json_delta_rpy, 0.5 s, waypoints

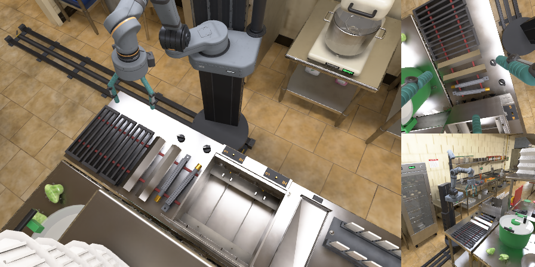R 463 -158 1294, 11 -12 -99, -99 -12 -10, 128. Base. Camera 898 266 2072, -40 -19 -89, -28 96 -8

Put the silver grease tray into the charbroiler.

{"arm": {"position": {"x": -0.2, "y": -0.7, "z": 0.0}, "rotation": {"roll": 0.2, "pitch": -0.1, "yaw": 0.0}}, "base": {"forward": 0.0, "left": 0.0, "turn_left": 1.5}}
